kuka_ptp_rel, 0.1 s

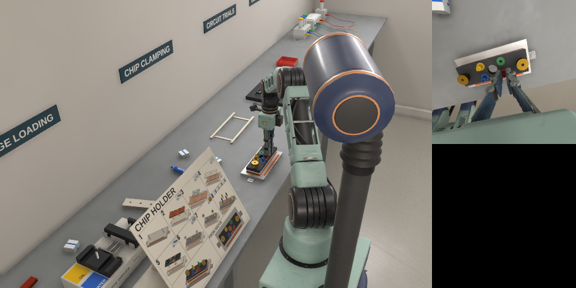R joints 59 51 3 72 -3 58 -56, 359 -516 67, 0 0 -100, 1 -100 0, 11. Torso joints 389. Base. Camera -165 788 1011, 43 -72 -55, -87 -49 -4

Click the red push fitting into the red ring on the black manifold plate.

PTP_REL {A1 -0.01, A2 0.26, A3 -0.02, A4 0.02, A5 -0.01, A6 -0.38, A7 0.01}
GRIP(0.0)
